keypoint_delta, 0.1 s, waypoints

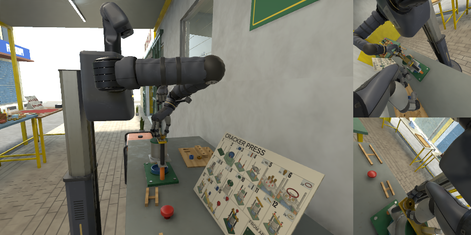R -66 232 824, 1 100 0, -78 1 -63, 23, tips 12 27 124, 24 67 125, 6 64 125, -10 41 62, -21 40 57. L -111 135 1207, 0 100 0, 10 0 99, 20, tips 16 -22 107, 17 -72 108, 6 -43 74, -10 -40 66, -21 -39 60. Base. Camera 466, 0 17 98, 100 -1 0

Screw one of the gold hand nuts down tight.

R500500498495500467506500533t505516496i499492498m499492497r500500497l500501497 L500500500500500494501500503t500500499i499500500m500500500r500499499l501500499 B500500499
